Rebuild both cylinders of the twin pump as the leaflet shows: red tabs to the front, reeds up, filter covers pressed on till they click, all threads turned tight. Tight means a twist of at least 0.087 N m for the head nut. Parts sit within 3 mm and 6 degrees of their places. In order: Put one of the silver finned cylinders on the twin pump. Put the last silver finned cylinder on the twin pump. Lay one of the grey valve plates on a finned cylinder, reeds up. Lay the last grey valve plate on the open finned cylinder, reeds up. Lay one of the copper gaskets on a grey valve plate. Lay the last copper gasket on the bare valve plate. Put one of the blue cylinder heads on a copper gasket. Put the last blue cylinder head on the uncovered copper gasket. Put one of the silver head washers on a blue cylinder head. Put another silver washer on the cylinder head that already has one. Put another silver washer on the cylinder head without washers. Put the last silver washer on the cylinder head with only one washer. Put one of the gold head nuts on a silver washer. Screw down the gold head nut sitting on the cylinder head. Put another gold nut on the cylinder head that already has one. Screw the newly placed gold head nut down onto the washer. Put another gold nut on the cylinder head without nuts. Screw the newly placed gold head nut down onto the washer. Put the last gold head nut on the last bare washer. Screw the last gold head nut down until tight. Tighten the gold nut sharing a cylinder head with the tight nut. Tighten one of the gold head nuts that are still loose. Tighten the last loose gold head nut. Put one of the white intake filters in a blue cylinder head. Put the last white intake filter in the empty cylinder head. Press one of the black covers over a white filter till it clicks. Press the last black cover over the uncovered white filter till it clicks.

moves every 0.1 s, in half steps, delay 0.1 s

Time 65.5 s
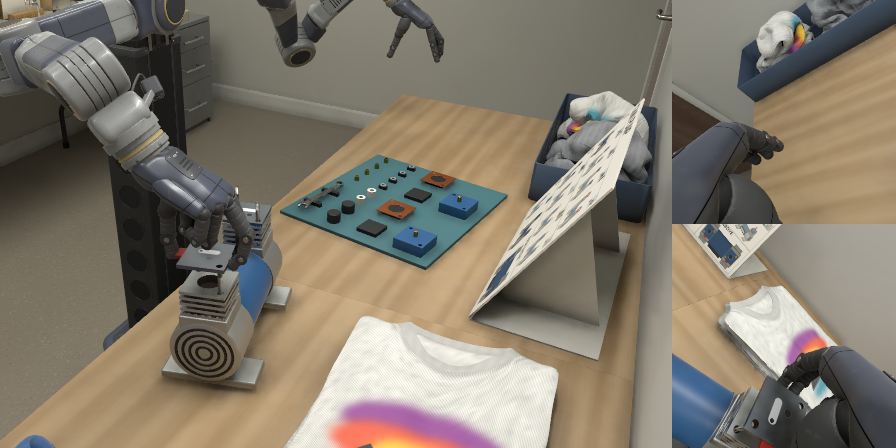C529 R466613424500600499599500485062t515508625i524585625m506585625r490543556l478542551e391573484 L555616674500600500401500515096t515512623i521394624m504394625r487393622l472396602e479619699

hold
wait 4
R497498503
hold
hold
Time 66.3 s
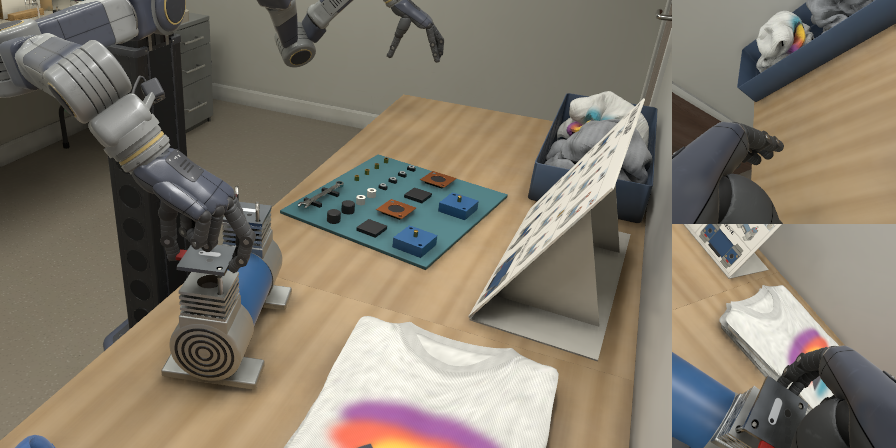C529 R466613424500600499599500485062t515508625i524585625m506585625r490543556l478542551e391573484 L555616674500600500401500515096t515512623i521394624m504394625r487393622l472396602e479619699

hold
R499514502
R499530502t502526496i500487499m499487497
R499534502
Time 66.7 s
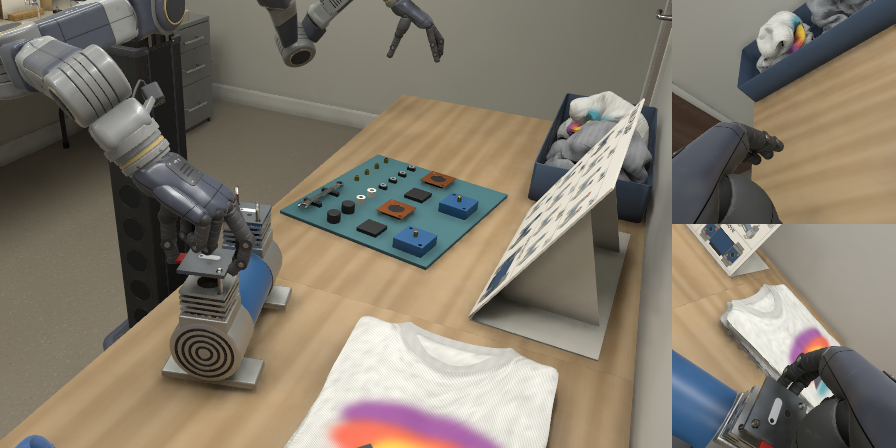C529 R466616424500600499599500484062t515508625i524585625m506585625r490543556l478542551e391575485 L555616674500600500401500515096t515512623i521394624m504394625r487393622l472396602e479619699

R498530501
R498518501
hold
hold
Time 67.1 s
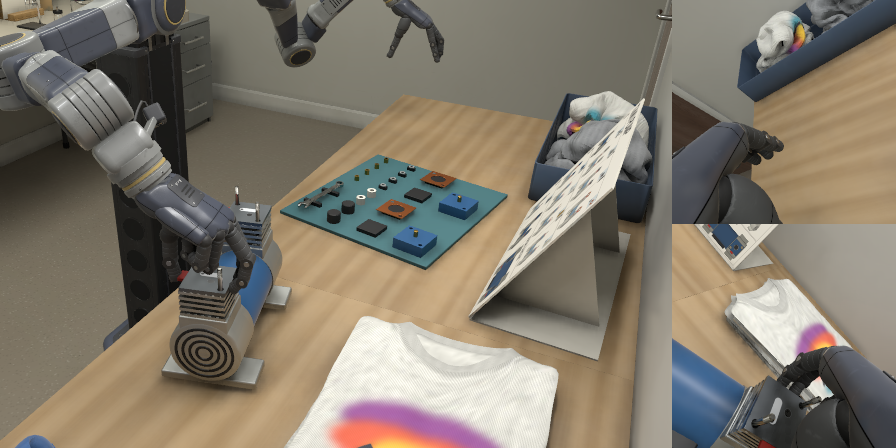C529 R466621424500600499599500485061t515509624i524585625m506585625r490543556l478542551e391578485 L555616674500600500401500515096t515512623i521394624m504394625r487393622l472396602e479619699

Rt502519498i499490500m499490499
Rt500507500i500497500m500497500
Rt500499500i500501500m500501500
Rt500498500i500502500m500502500
Rt500497500i500503500m500503500
Rt500496500i500504500m500504500
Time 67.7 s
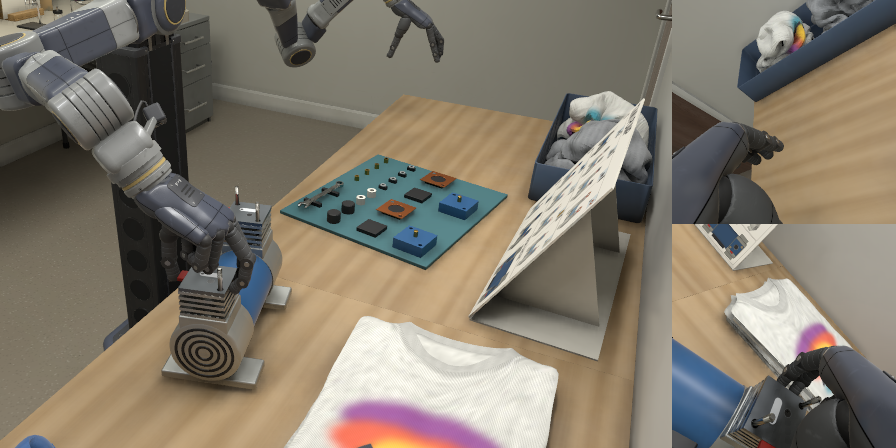C529 R465621424500600499599500484068t515505624i524588625m506588625r490543556l478542551e391578485 L555616674500600500401500515096t515512623i521394624m504394625r487393622l472396602e479619699

Rt500491500i500509500m500509500r500498504l500499504
Rt500493500i500507500m500507500l500499503
Rr500498507l501498506
Rl500499503
